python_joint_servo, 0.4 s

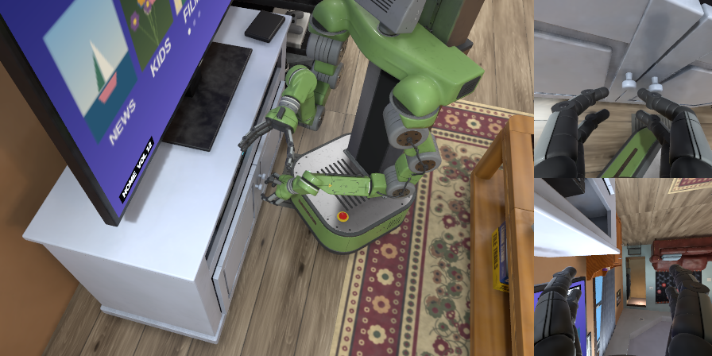R joints -34 -16 66 113 142 113 53, 474 64 820, 78 52 -34, -55 83 0, 126, tips 18 -74 147, 18 74 147, -18 74 147, -18 -74 147. L joints -29 -32 31 99 44 -73 95, 381 -71 371, 31 -59 -74, -68 -69 26, 39, tips 18 27 147, 18 -28 147, -18 -28 147, -18 28 146. Torso joints 281. Camera 854 715 1821, -28 -48 -83, -86 50 0
right.servo_j([-0.599, -0.287, 1.158, 1.968, 2.483, 1.966, 0.926])
right.gripper.move(0.126)
right.move_thumb(0.018, -0.074, 0.147)
right.move_index(0.018, 0.074, 0.147)
right.move_middle(-0.018, 0.074, 0.147)
right.move_ring(-0.018, -0.074, 0.147)
left.servo_j([-0.510, -0.564, 0.535, 1.723, 0.772, -1.271, 1.661])
left.gripper.move(0.039)
left.move_thumb(0.018, 0.027, 0.147)
left.move_index(0.018, -0.028, 0.147)
left.move_middle(-0.018, -0.028, 0.147)
left.move_ring(-0.018, 0.028, 0.146)
torso.move(0.281)

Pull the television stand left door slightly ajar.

left.servo_j([-0.567, -0.572, 0.517, 1.716, 0.728, -1.205, 1.682])
left.move_ring(-0.018, 0.027, 0.147)
